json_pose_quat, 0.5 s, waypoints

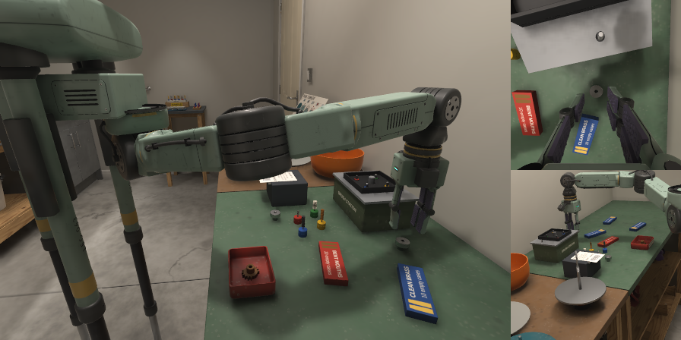R 807 -150 75, 0 0 -100, 98 -21 0, 38. Base. Camera 431 -610 382, 9 93 -35, 99 -10 -2
{"arm": {"position": [0.807, -0.150, 0.075], "rotation": [0.003, -0.778, -0.628, -0.001], "gripper": 0.038}, "base": [0.000, 0.000, 0.000]}

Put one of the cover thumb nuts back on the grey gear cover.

{"arm": {"position": [0.807, -0.151, 0.035], "rotation": [0.003, -0.779, -0.628, -0.001]}}
